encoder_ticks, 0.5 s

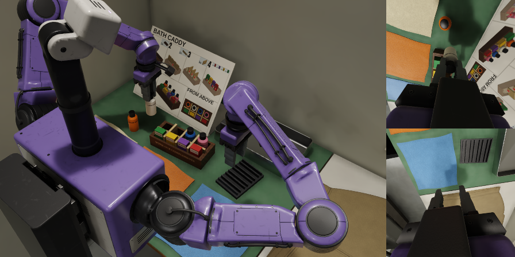R joints 111 65 93 131 -25 -125 21, 357 -206 272, 0 0 -100, 100 1 0, 39. L joints 152 25 17 111 125 62 -71, 472 239 185, -1 1 -100, 99 11 0, 23. Torso joints 720. Base. Camera -251 -552 1062, 55 45 -70, 63 -78 0
3310,2793,3101,3539,1763,622,2290,39,3777,2330,2239,3309,3465,2758,1244,23,720,0,0,2048

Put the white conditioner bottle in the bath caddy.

3310,2793,3101,3539,1763,623,2290,39,3681,2193,2374,3230,3522,2742,1363,14,720,0,0,2048
